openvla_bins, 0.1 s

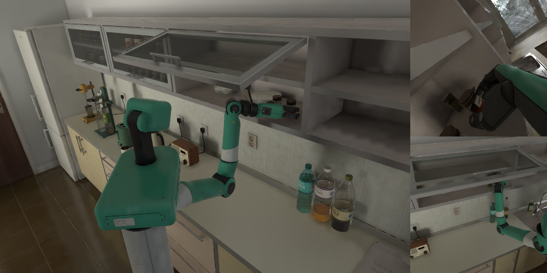R 387 -125 1307, 78 -6 63, 61 31 -73, 49, tips 22 22 153, 30 91 155, 6 91 154. Camera 1163, -7 -89 -45

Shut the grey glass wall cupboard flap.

116 129 121 127 128 128 113 128 129 128 128 128 128 128 128 128
